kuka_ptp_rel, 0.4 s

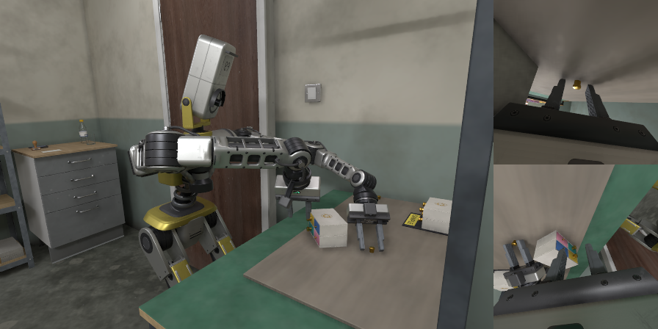R joints 104 25 -104 81 130 -72 113, 467 -23 129, -20 43 -88, -91 -41 0, 36. L joints 79 33 -89 65 111 -43 139, 627 100 26, 35 -61 -71, 87 49 0, 39. Torso joints 298. Base. Camera 844 -687 434, -63 75 -21, 77 64 -3

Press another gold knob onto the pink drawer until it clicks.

L: GRIP(0.4)
